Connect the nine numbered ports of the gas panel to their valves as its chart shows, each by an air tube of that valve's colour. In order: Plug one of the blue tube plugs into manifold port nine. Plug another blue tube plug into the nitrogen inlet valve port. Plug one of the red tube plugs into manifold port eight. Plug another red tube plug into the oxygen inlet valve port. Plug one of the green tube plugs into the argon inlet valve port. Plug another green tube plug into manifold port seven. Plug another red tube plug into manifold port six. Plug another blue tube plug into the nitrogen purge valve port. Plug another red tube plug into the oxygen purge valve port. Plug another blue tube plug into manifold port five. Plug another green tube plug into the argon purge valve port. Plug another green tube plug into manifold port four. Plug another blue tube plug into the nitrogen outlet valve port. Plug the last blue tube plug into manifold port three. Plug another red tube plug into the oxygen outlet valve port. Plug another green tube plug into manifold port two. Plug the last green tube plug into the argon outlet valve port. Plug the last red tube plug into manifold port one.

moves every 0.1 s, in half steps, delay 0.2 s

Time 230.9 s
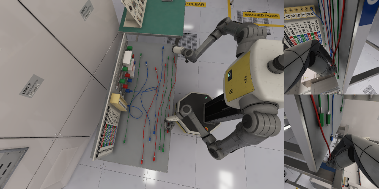C572 R558769459508550586400500509000t516539635i517562636m507547573r489544565e647710457 L526771261481550416597499477000t516462635i517439636m507453572r489456564e607743225

R450446423500470500500t502519494i503482493m500500497r500501498e464500502 L466474526501528502500t501486496m500499497
R450448423500470500500t502521493i503480492m500501497e462500501 L468476525501530502500t502485495i503515494r500499499
R450446423501468502500t503523491i503478490r500502499e457500501 L468476525500530500500t502485495m500499499r500499499
R449446421501468502500t503526490i504476489e454500500 L468478525500530500500t502482495i503517494
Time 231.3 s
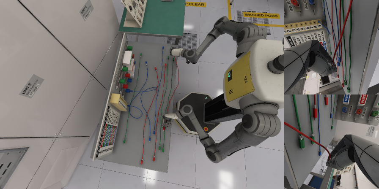C572 R546757443490550586401500488000t516538635i518562636m507547569r489545561e641709459 L518764267464550421591500458001t516462635i517439637m507452568r489455561e601740221

R450448423500470500500t503527489i504475489e452500500 L468478525503530501500t502481494i503519493
R450446423500470500500t503526490e449498499 L468480525502530499500t502479492i503522491
R450448423500468500500t503526490e446498498 L466480526500530500500t503477491i504525489
R450448423498468501500t503526490e443496497 L466480526501530502500t503475490i505526489
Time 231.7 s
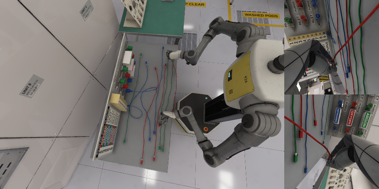C572 R534746427471550582406500466000t517539635i518562636m507548568r489547560e631709459 L510760273448550431580500439000t517461635i518438637m507452568r489454560e595736216

R448452424498468501500t503526490 L466480526503530501500t503475490
R447456422500468500500t503526490 L465482527502530499500t503475490
R445462418500470500500t503526490 L463484528500530500500t503475490
R444470417498470501500t504526490e430496482 L462488526500530500500t503475490
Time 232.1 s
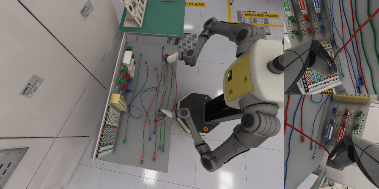C572 R522735410453549573416500446000t517539635i519562636m507548568r489547560e620709458 L502756279434550444565500424000t517462635i517439636m507452568r489454560e587731210

R441478416498470501500t504526490 L463490528502530499500t503475491
R442486418500470500500 L461490529503530501500t503475491
R443492415499470498500 L459492530503530501500t503475490
R442498413497472499500 L457494529502530499500t503475490
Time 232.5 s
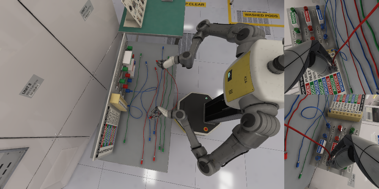C572 R511730394440549563428500431000t517539635i519562636m507548568r489547560e605709453 L494754285425550457549499413000t517461635i517439636m507452568r489454560e580724206

R440502414498472501500e435496465 L455498530500530500500t503475490e452464492
R440502417498472501500e435490465 L456500532500530500500t503475490
R440502417500472500500e437490464 L456502532502530499500t503475490
R440502417498472501500e437490462 L454502533502530499500t503475490
